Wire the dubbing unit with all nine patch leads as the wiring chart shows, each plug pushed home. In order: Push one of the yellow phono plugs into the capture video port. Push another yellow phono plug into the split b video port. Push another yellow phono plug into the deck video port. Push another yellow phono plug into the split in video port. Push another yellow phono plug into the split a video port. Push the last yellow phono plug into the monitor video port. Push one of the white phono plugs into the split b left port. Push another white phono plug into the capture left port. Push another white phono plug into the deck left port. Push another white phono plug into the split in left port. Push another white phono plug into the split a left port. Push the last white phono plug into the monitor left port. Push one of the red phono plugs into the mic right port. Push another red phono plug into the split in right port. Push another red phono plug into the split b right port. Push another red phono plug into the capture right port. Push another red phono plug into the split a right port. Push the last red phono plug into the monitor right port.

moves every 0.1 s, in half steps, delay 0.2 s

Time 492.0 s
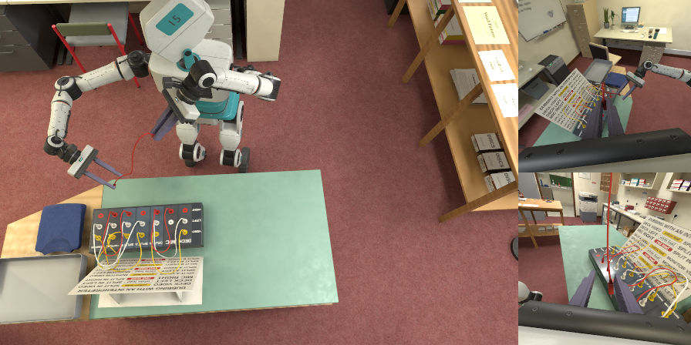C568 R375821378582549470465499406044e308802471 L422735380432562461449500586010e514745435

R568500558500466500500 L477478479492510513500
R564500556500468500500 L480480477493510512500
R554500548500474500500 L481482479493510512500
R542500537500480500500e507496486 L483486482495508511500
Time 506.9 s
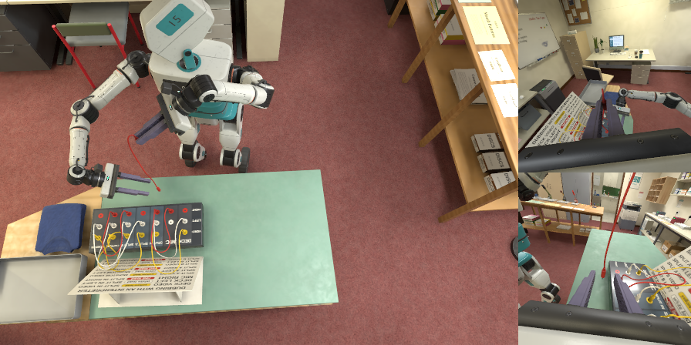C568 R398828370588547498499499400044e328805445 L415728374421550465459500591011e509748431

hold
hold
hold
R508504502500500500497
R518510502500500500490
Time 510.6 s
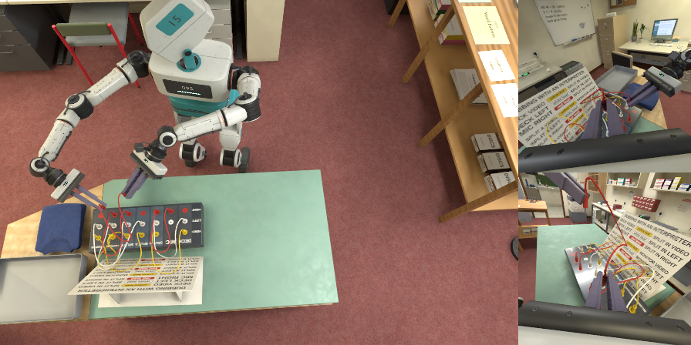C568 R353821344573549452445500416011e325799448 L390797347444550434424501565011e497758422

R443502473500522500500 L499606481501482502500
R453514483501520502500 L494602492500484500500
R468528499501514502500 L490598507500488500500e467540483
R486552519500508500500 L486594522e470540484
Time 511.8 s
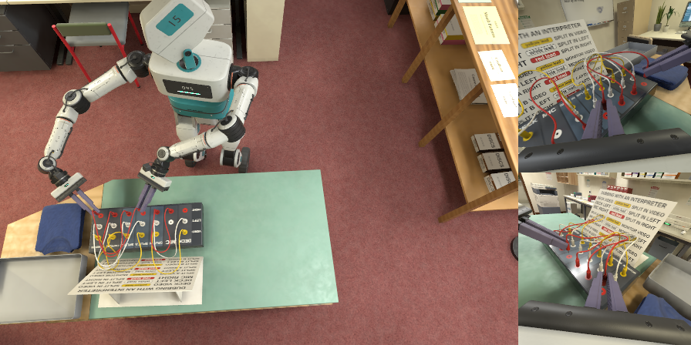C568 R342843346563549440431500428011e315810460 L385844350454550426415500553011e483779413

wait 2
R501506502 L502504499
R501510502 L502508499498500501500
R500514500 L502514499
R499516498 L501516502497500499500
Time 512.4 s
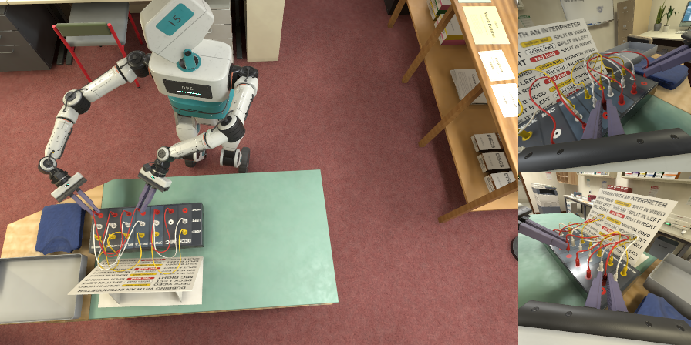C568 R342844346563549440431500428011e315810460 L385845350454550426415500553011e483780413

R500518500 L500516500
R500518500 L498518501
R500520500 L500520500e494508499
R501524502 L500524500
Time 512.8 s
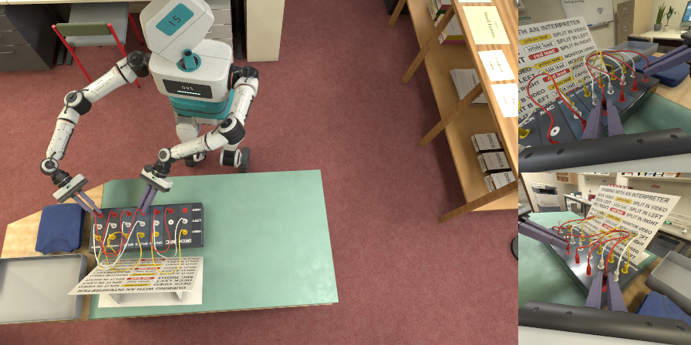C568 R342848346563549439431500428011e315812460 L385849350454548425415501553011e483783412

R501532502 L500532500
R500536500 L500536500
R502538499 L500538500
R502540499 L500538500
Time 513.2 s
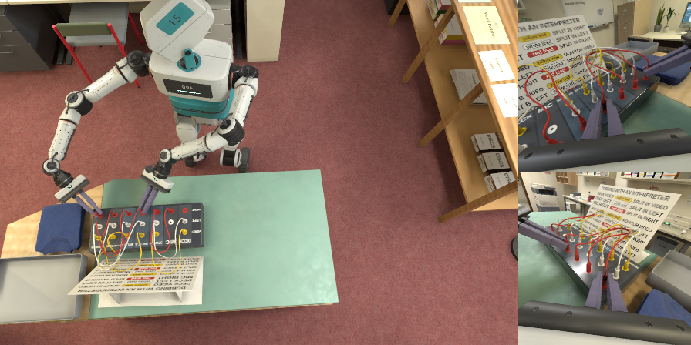C568 R342850346563547438430499428011e315814460 L386851351454546424415501552011e482786412

R502526499 L500524500
R502518499 L500518500
R500510500 L500508500
R500502500 L500502500
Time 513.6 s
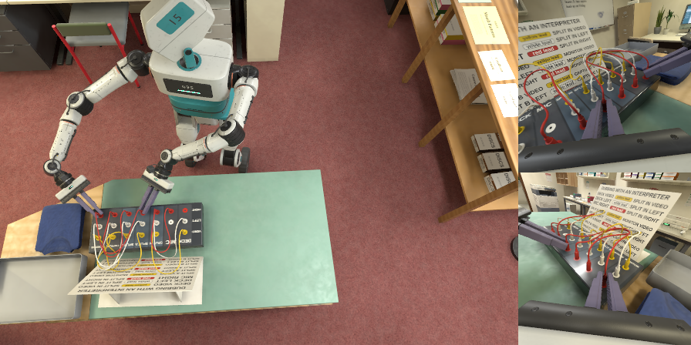C568 R342851346563547438430499428011e316814460 L385852350454546424415501552011e482787412

R501500502 L500500500
hold
hold
R501500502501500502515 L501500502502500499515
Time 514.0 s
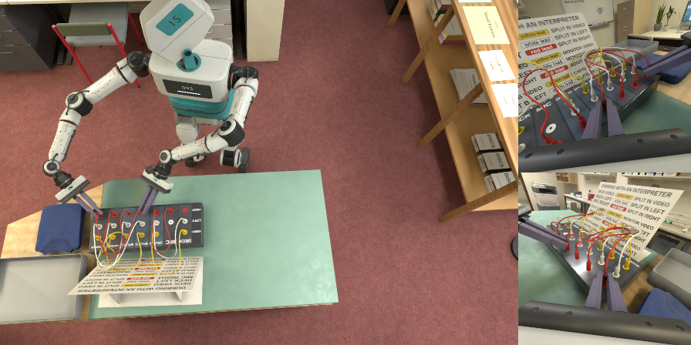C568 R342851346563549439431500428011e315813460 L385852350454548425415501553011e483785412

hold
hold
hold
L500498500
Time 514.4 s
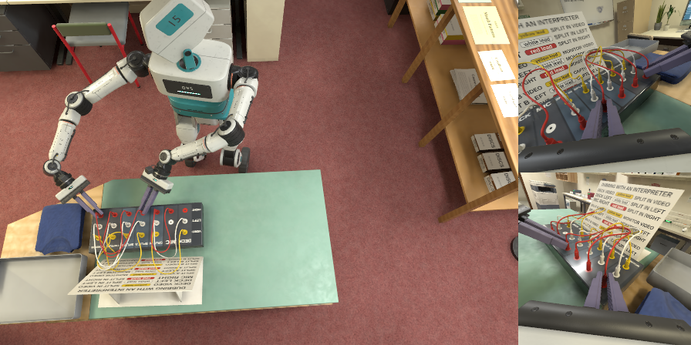C568 R342851346562550439430500428026e315813460 L386852351454549426415501553026e483785412

R493494504 L504494507e504490502
R486486512e492488510 L511488517e512482504
R477474523 L518472527e521474503
R471458529 L520456534e526462507
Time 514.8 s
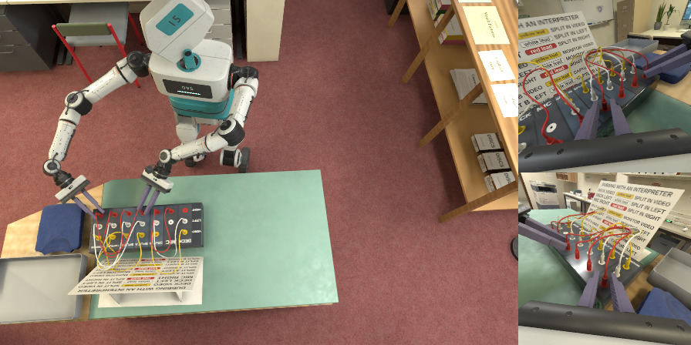C568 R341850347562550440431500428026e314812462 L387850352454549426415501553026e484783412

R473440528 L519438533e528448513
R477424520 L515424526e524440518
R484418515 L512416518e522440522
R489422512 L509418513500500500500e520446523
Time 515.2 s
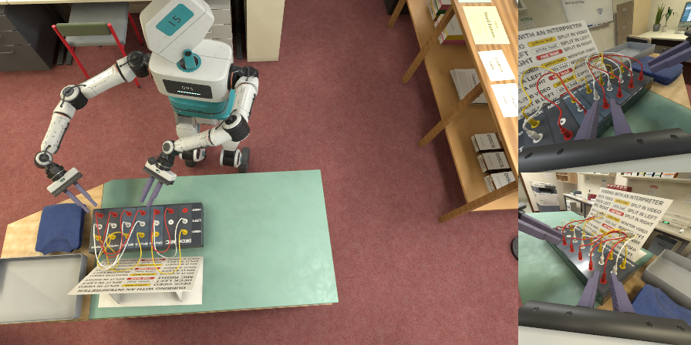C568 R335837353562550439430500428026e310806467 L391837359454549426415501553026e490772415

R491440508 L506438508e515460519
R493462504 L502462506e509476513
R496482501 L501482502
hold
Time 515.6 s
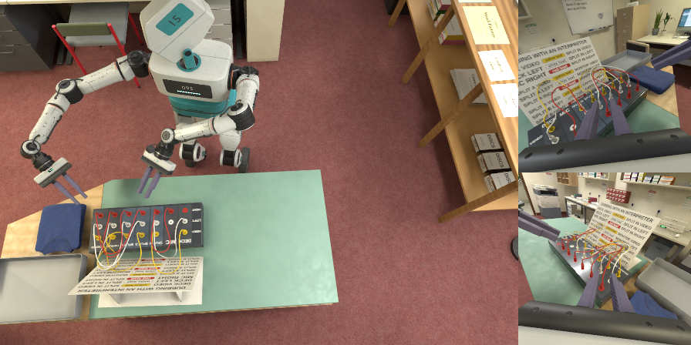C568 R333823355562550440430500428026e309801468 L392823362454549426415501553026e493763419

hold
hold
hold
hold
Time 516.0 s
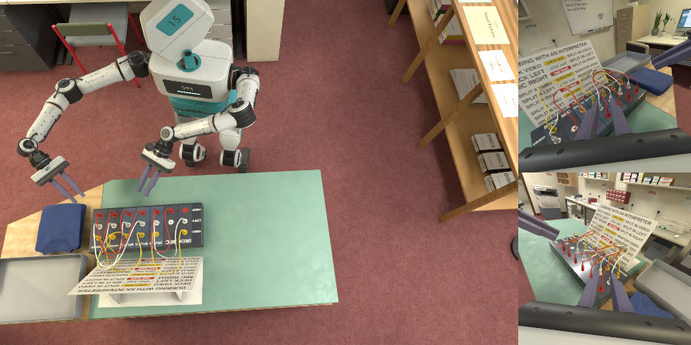C568 R332823355562550440430500428026e310801468 L393822362454549426415501553026e493763419

hold
hold
hold
hold
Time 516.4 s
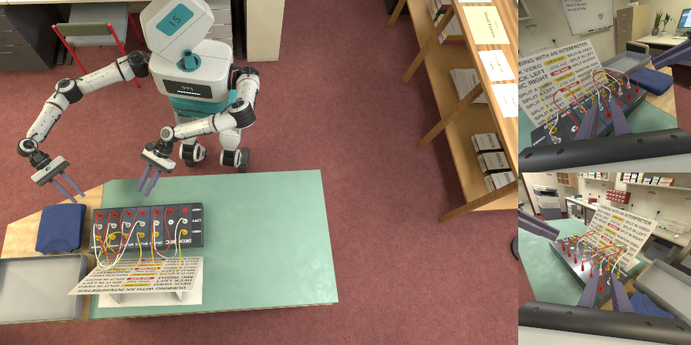C568 R332823355562550440430500428026e310801468 L393822362454549426415501553026e493763419

hold
hold
hold
hold
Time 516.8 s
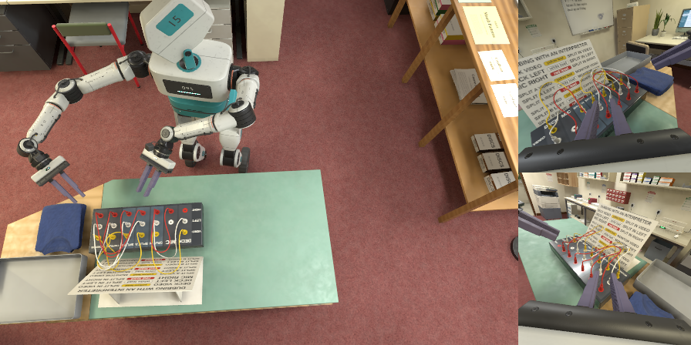C568 R332823355562550440430500428026e310801468 L393822362454549426415501553026e493763419

done
